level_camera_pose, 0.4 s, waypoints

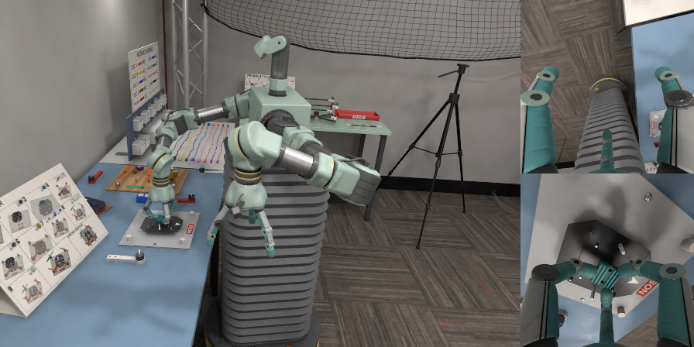R -319 768 1237, 0 100 0, 100 0 -2, 36, tips 0 -24 132, 22 12 131, -25 13 133. L -5 506 760, 0 100 0, -95 0 -31, 142, tips 0 82 147, 71 -41 147, -71 -41 147. Base. Camera 810, 3 41 91, 100 -6 0
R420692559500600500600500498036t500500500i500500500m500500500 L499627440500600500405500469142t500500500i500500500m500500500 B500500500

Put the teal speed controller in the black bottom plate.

R420693559500600500600500498021t500501499i495498498m505498498
